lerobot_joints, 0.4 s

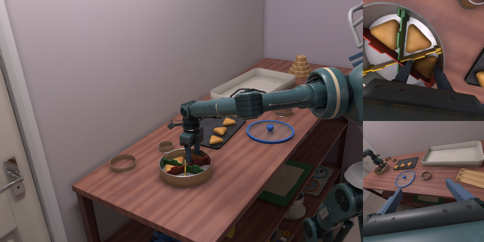R joints 51 59 -32 120 -75 59 -14, 444 -132 269, 32 83 -45, 91 -40 -9, 110. L joints 67 112 -90 86 -80 70 21, 197 677 42, 0 1 -100, 76 -65 0, 55. Torso joints 397. Base. Camera -1124 879 864, 89 -11 -44, -16 -98 -7
{"right_j1.pos": 50.7, "right_j2.pos": 59.5, "right_j3.pos": -31.5, "right_j4.pos": 119.9, "right_j5.pos": -75.3, "right_j6.pos": 59.0, "right_j7.pos": -14.3, "right_grip.pos": 100, "left_j1.pos": 67.2, "left_j2.pos": 112.4, "left_j3.pos": -90.0, "left_j4.pos": 85.8, "left_j5.pos": -79.7, "left_j6.pos": 69.5, "left_j7.pos": 21.1, "left_grip.pos": 50, "t1.pos": 396.8, "forward.pos": 0.0, "left.pos": 0.0, "turn_left.pos": 0.0}

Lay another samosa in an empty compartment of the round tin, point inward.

{"right_j1.pos": 50.8, "right_j2.pos": 59.4, "right_j3.pos": -31.6, "right_j4.pos": 119.9, "right_j5.pos": -75.5, "right_j6.pos": 59.1, "right_j7.pos": -14.1, "right_grip.pos": 100, "left_j1.pos": 67.0, "left_j2.pos": 112.0, "left_j3.pos": -91.5, "left_j4.pos": 84.8, "left_j5.pos": -79.1, "left_j6.pos": 68.0, "left_j7.pos": 20.1, "left_grip.pos": 49, "t1.pos": 396.8, "forward.pos": 0.0, "left.pos": 0.0, "turn_left.pos": 0.0}
